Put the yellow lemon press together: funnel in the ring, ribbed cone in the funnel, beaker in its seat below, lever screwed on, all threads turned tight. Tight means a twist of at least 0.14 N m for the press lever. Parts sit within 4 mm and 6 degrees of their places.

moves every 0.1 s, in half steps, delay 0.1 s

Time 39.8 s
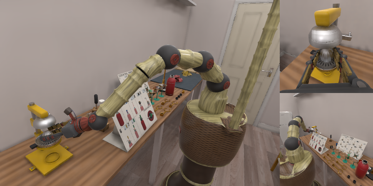C523 R402620392410542513514500599050e537524421

R503498501500500500515
hold
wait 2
R503494503
hold
hold
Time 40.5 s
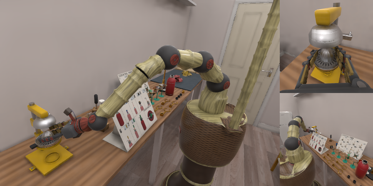C523 R402621391410542513514500599065e537524421

hold
R512494502
R524490501
R545484499
R565480499500500500508
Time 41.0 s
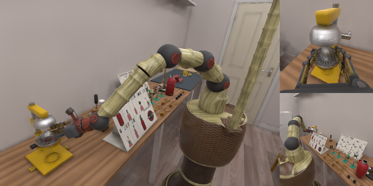C523 R406619391410542513514500599065e540521421

R579474508499502498500
R585468521500504496500
R575458545499506492500
R562454565498506490500
R546446585497508488500
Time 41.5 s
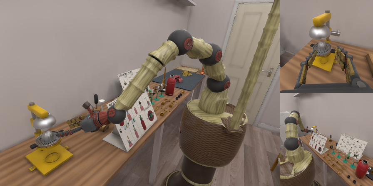C523 R423612396412545514516500599073e548508423

R539446594498510486500
R535442600498510484500
R536444602498510484500
R537448604498510486500
R539452605496508486500
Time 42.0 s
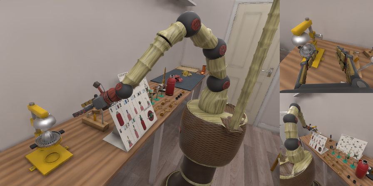C523 R434598423420557520524500597073e560486439

R539458605496508486500
R543460608497508488500
R545468607497508488500
R545470609497506488500
R547474608497506488500
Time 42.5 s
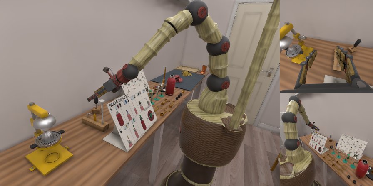C523 R445590449428565522529500596073e571473453

R550478609497506488500
R551484607497506488500
R551490607498504490500
R553496606498504490500
R555498607498504490500
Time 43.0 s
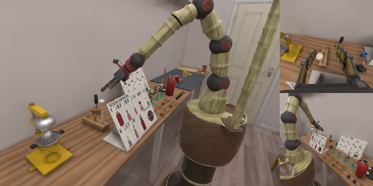C523 R457587476435572522532500595073e580466465

R557502604498504490500
R557508604497502493500
R558514604497502493500
R560516603499502492500
R559518599500502494500
